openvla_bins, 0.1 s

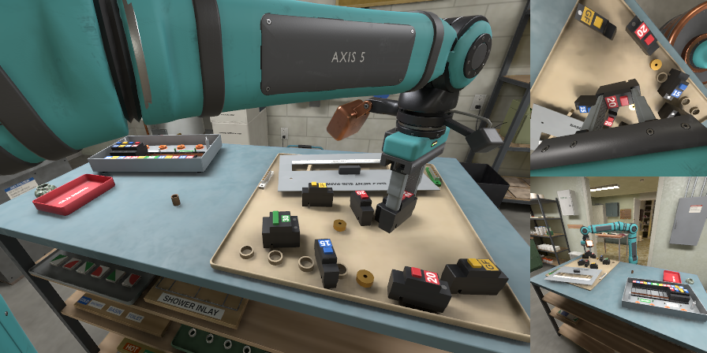R 242 35 427, 5 87 49, -80 33 -50, 44. Base. Camera 1268, -6 -87 -49

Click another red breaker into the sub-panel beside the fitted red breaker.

112 121 137 128 134 131 79 128 128 128
